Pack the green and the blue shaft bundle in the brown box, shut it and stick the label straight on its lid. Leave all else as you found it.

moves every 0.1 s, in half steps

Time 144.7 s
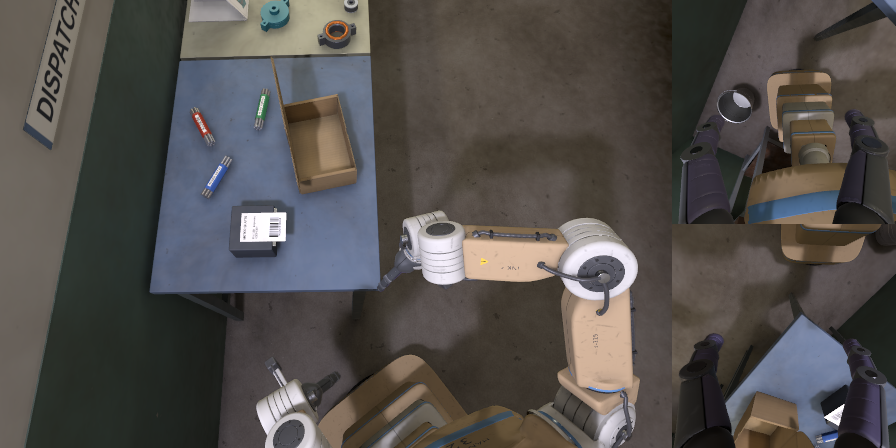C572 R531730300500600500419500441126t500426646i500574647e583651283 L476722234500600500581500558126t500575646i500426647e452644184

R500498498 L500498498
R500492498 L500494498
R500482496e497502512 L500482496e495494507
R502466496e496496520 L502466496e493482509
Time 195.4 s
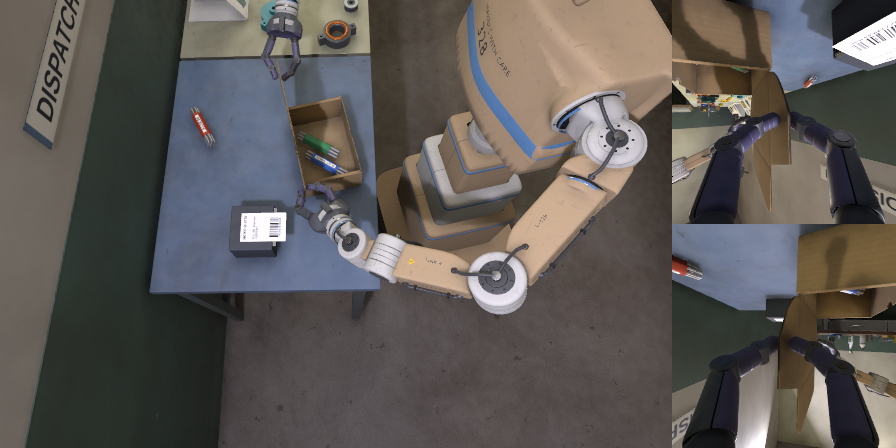C572 R455737432486545412599500484007t500489646i500512647e519680511 L474737348449546573418500443004t500509646i500489647e562683282

Rt500505500i500494500 Lt500494500i500506500
Rt500505500i500494500 Lt500498499i500503499
Rt500504498i500493497 Lt500490495i500516492
Rt500513493i500479489 Lt500481489i500529483
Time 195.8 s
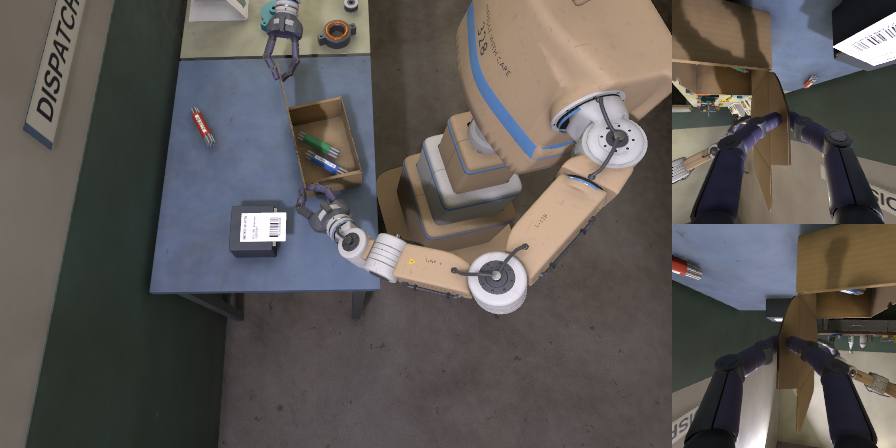C572 R455737432486545412599500484001t500491646i500509648e519680511 L474737348449546573418500443000t500507646i500491647e562683282

Rt500521487i500467479 Lt500475484i500536475
R508498499500504500500t500524485i500465475 L508498503500496500500t500476485i500535477
R520498500500512500500t500524486i500465476e515494522 L519498506500488500500t500476485i500535477
R532498500502520500500 L531498512500480500500
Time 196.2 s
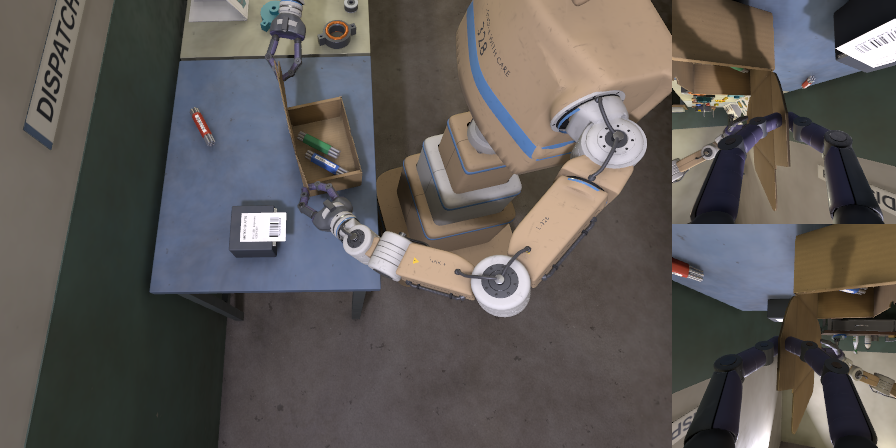C572 R458737432481545413598500479000t500493645i500507646e520679513 L476737349446546570421500439000t500506645i500492646e564683281

R540498499500526500500i500466477 L536498519500474500500e525504481
R541498495500528500500 L534496522502472500500
R538496488500528500500 L529496526502474500500
R536496484500526500500 L527496529502474502500
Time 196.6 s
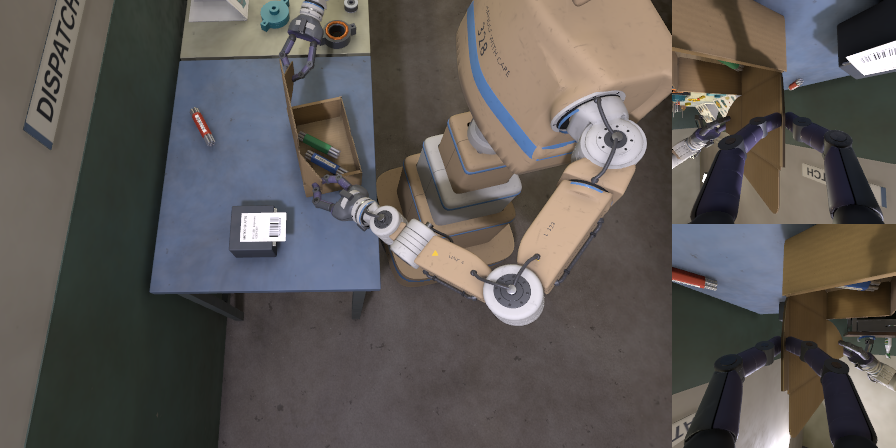C572 R464737431466546418592500462000t500494645i500507646e527679522 L481738352434546560433500426000t500505645i500492646e569685277

R535498480498526500500 L524496531500474502500
R535498478498526500500 L522498533500472500500
R533498476500526502500 L518498532500474500500
R532500472500526502500 L516500534502474500500t500478487
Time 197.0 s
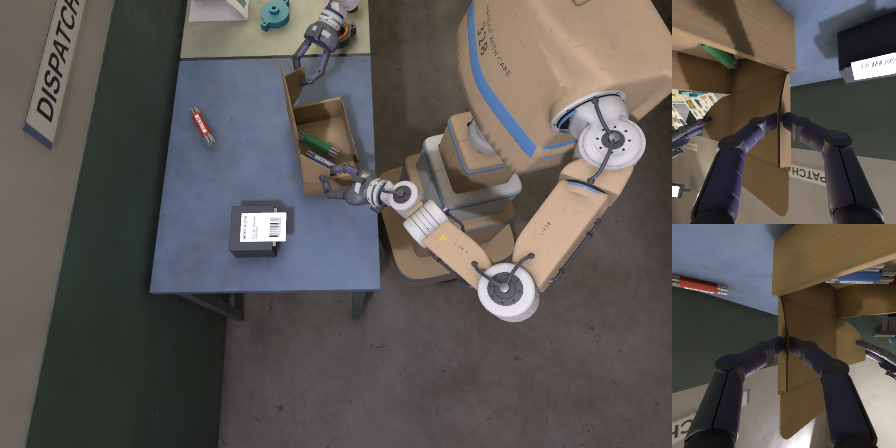C572 R470738428449545427582500443000t500494644i500507646e530681524 L485738358423546544450500413000t500504644i500492646e568689279

R530500469500526500500 L515500538502474502500
R526502467500526500500 L513502540500472502500
R524502465500526500500t500521488i500464476 L509502541500472500500t500479488i500536476
R528512467498526500500e477536461 L513510540500474500500e465536556
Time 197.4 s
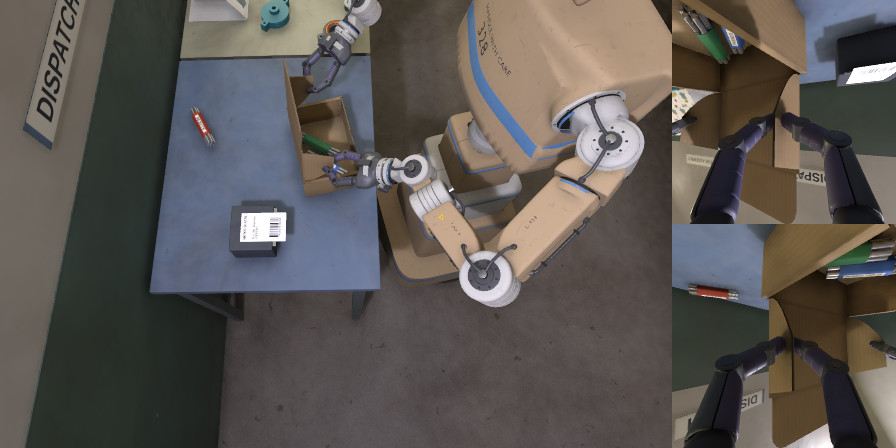C572 R474738422436545438569500428000t500495644i500508647e528686521 L487739365415545528469500405000t500504644i500491647e563696286

R535528474498524500500 L524526537500476500500e466538562
R540544489500518500500t500519489i500464475 L531544526500482500500
R534552504502512500500 L533552510500490500500
R523544509 L526544501498496502500
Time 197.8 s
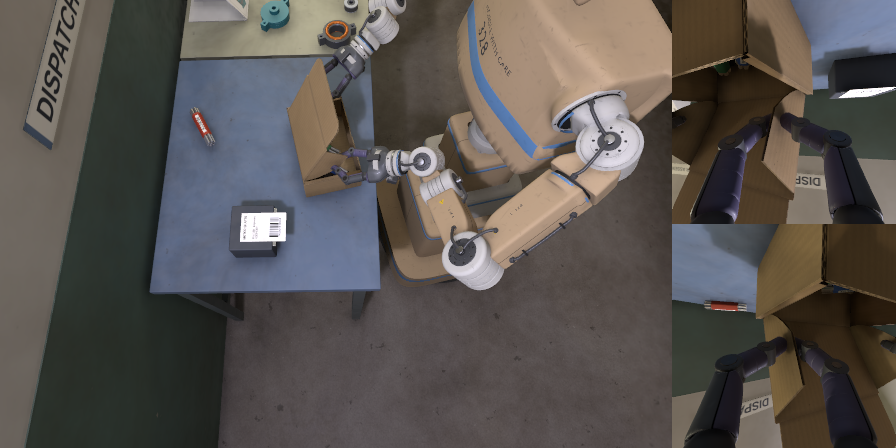C572 R481747422429545446560499420000t500496643i500508647e528697515 L492747368413545518480501402000t500503644i500491647e558703296

R514524504t500518490i500463474 L516524500t500481490i500537474
R508508499500500500500i500462473
hold
hold
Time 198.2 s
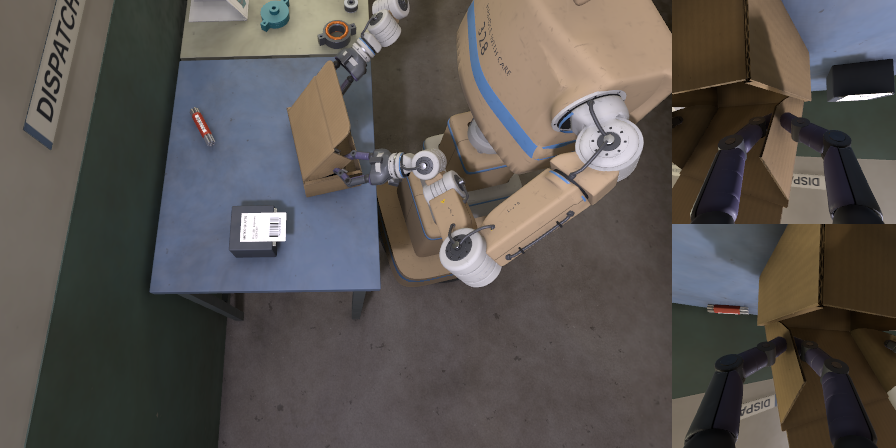C572 R481749422428545447559499419000t500496643i500508647e529699515 L493749368412545517481500402000t500503644i500491647e558704298

hold
Rt500509496i500479489
Rt500499500i500499500
R508500497t500498500i500502500 Lt500482490i500538473
R508500497t500496500i500504500
R516500500502490498500t500489501i500511499
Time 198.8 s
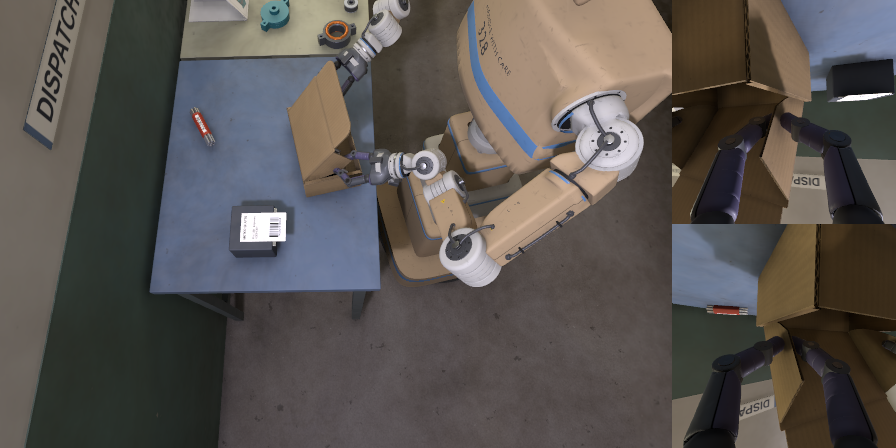C572 R482749422428545447559499420002t500492644i500510648e529700515 L493749368412545517481500402000t500503644i500491647e558704298

R526500505502482498500t500474501i500523499
R531500508500478498500t500472500i500519499
R533494510502478500500t500485500 L504500502500500498500
R534472516506478501500t500498500i500504499
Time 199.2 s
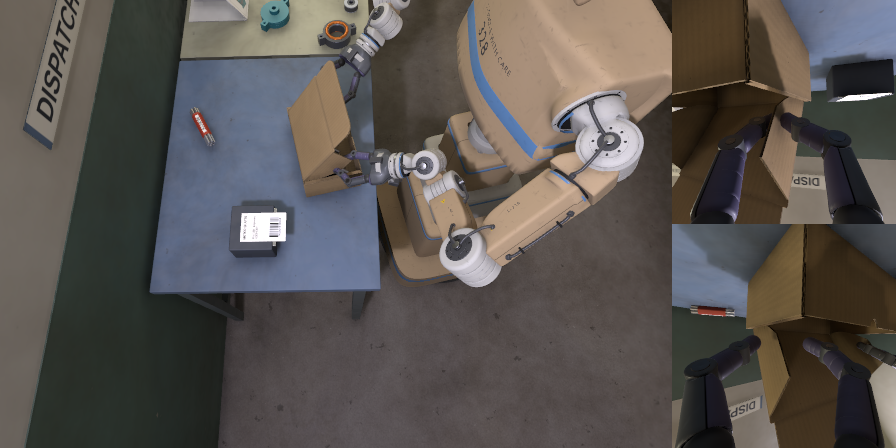C572 R488749423437547438570500429048t500465645i500530647e532695520 L493749368412545517481500402000t500503644i500491647e558704298

R529444524512478501500t500504501i500501500
R511414528518476502500
R491398527524474503500 Lt500483491i500539472
R467396526528474503500e498400516
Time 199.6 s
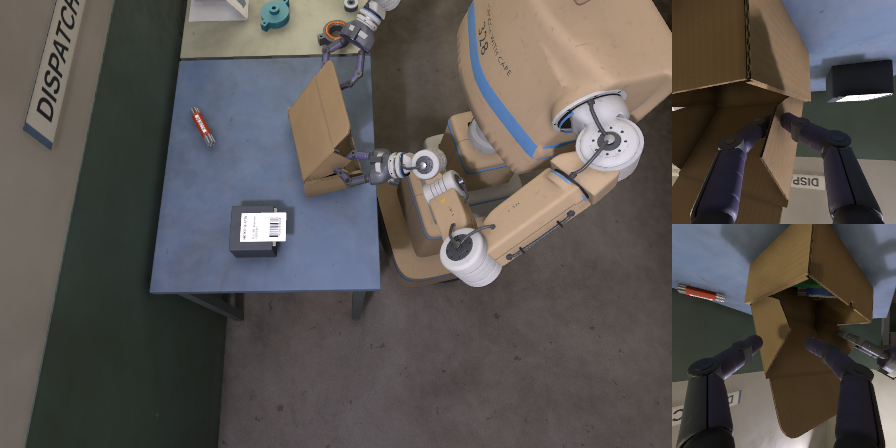C572 R490734428447553434581509442046t500469646i500531647e535679529 L493749368412545517481500402000t500503644i500491647e558704298

R449404522530474506500e484412498
R434414514530472506500
R427422501530472504500
R429430485528472503500
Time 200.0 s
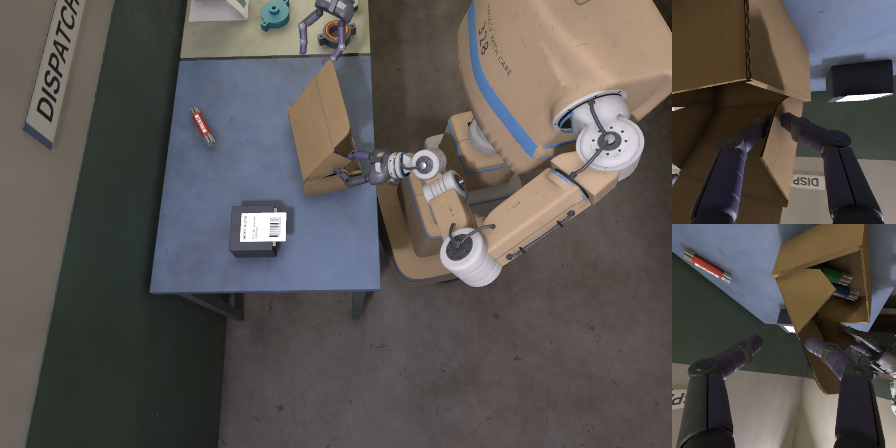C572 R478717432457564436590522462045t500469646i500531647e531664526 L493749368412545517481500402000t500503644i500491647e558704298

R440438466528472505500
R458446445528472505500
R475448424526470505500 Li500539471
R496458405526472503500e450438385
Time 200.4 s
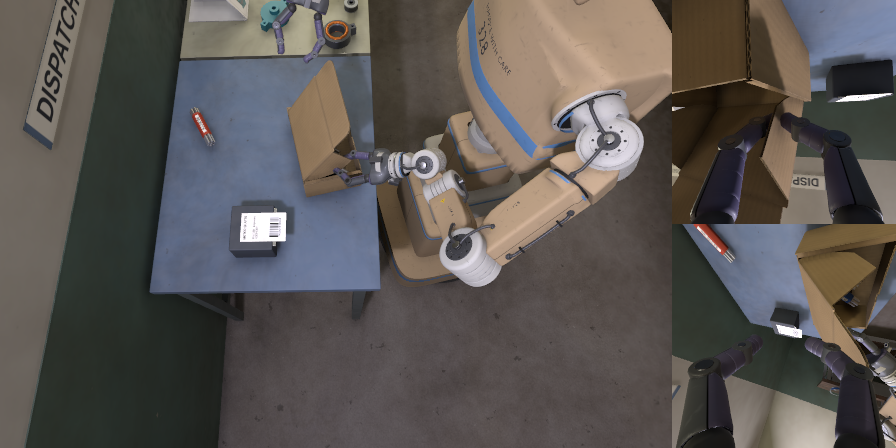C572 R469707424467573441594529483045t500469646i500531647e519652510 L493749368412545517481500402000t500503644i500491647e558704298

R511468397524472503500e460442378
R522476390522474503500e471452376
R529484391518476502500e481464377 Lt500484492i500539470
R537494392514480504500e490474384
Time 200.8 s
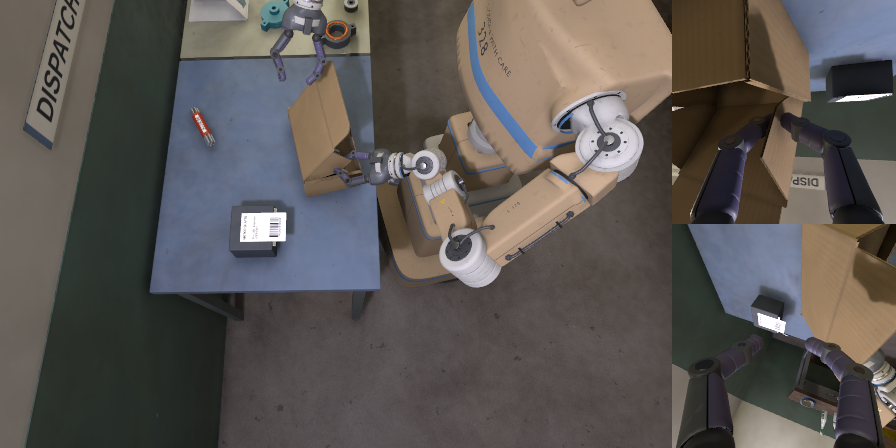C572 R471702403477582448595531507045t500469646i500531647e513642485 L493749368412545517481500402000t500503644i500491647e558704298

R547502399512482503500
R558514422508488501500
R565526447504494502500
R565538482499498506500
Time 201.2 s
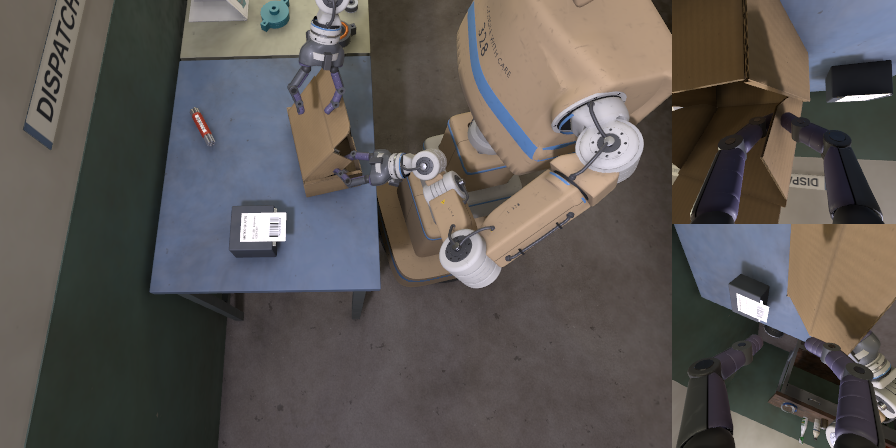C572 R483705383481586453593531520045t500469646i500531647e513640468 L493749367412545517481501402000t500503644i500491647e558704298

R562546504497498508500
R549556514497498510500
R535566510497500508500
R511570505500500500500
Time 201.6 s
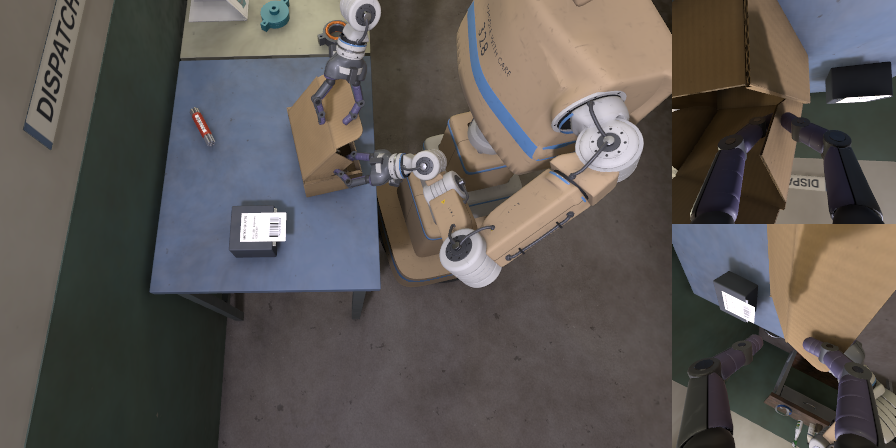C572 R493716383477584451591537520042t500469646i500527646e510646471 L493749367413545517481500402000t500504644i500491647e558704298

R490568501503500492500i500504501
R478562497504500486500i500506502 Lt500484492i500540469
R474548497504500482500i500507502
R478534499504500482500i500507502
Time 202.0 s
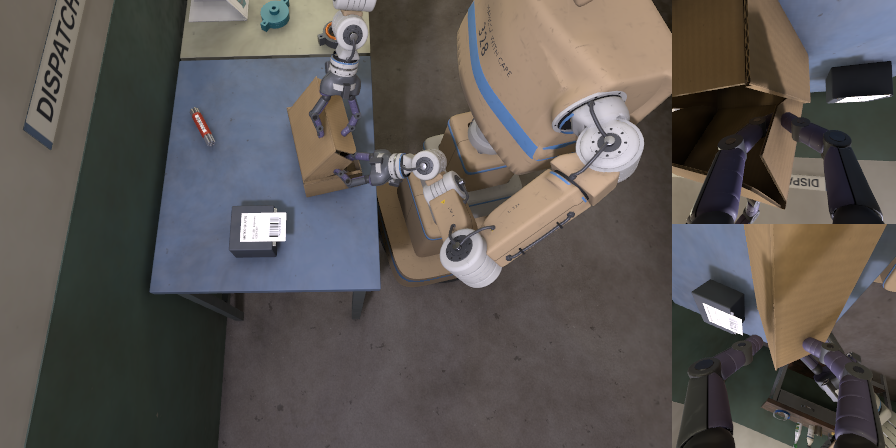C572 R490728382485587452594528521045t500469646i500530646e508653468 L493749368412545517481500402000t500504644i500491647e558704298

R482526500504500484500i500504501
R484522500504502486500
R484518500503502488500i500499500
R490510503503500492500i500498500
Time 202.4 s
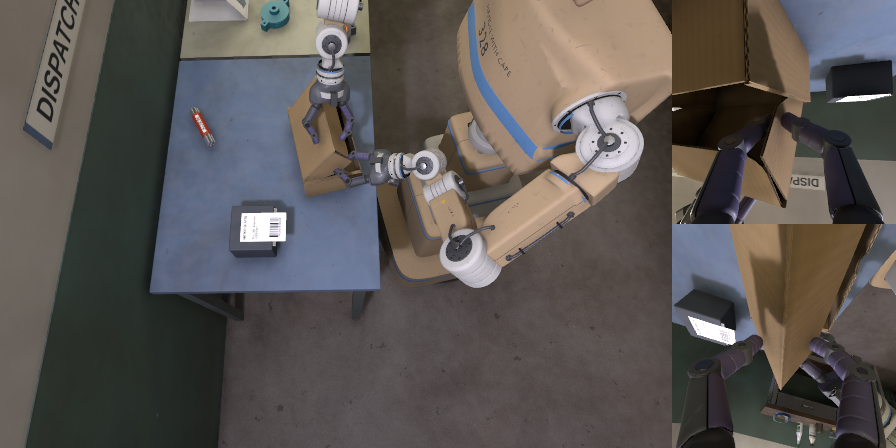C572 R487732382495589455596517521049t500469646i500535647e508656464 L493749368412545517481500402000t500504644i500491647e558704298

R496504503i500497500
Ri500496500
hold
Ri500495501 Lt500488495i500532478
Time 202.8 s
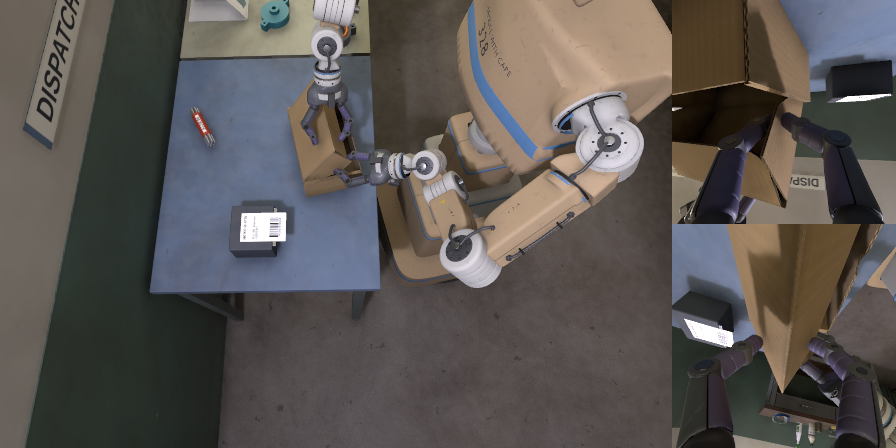C572 R487733382496589456596515522048t500469646i500534647e508657463 L493749368412545517481500402000t500504644i500491647e558704298

Lt500496498i500512494
Ri500495500 L505500507t500501500i500499500
Lt500503500i500497500
Ri500496500 L507500505500502500500t500505500i500495500
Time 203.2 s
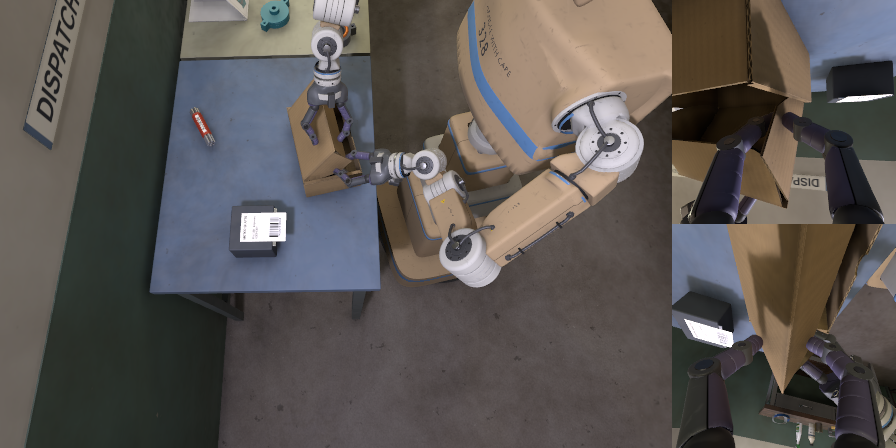C572 R487733382496590456596515522046t500469646i500532647e508657463 L493749368413545517481500402000t500506645i500489648e558704299

Ri500495500 L518498502500510500500t500517501i500487499
L528498501498518498500t500519501i500488499
Ri500495499 L536498498498524498500t500516500i500492499
L540500487500528498500t500504501
